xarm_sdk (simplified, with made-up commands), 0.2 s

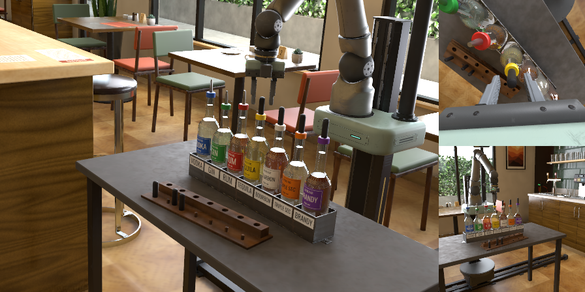R 482 18 332, 0 0 -100, -79 61 0, 42. Base. Camera 1641 1233 749, -60 -73 -32, -78 62 6
arm.set_servo_cartesian([481.7, 17.9, 331.5, 179.8, -0.1, -127.8])
arm.set_gripper_position(321)
base.move(0.0, 0.0, 0.0)

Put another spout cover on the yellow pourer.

arm.set_servo_cartesian([482.4, 18.6, 332.5, 179.9, 0.0, -127.8])
base.move(0.0, -0.1, 0.0)
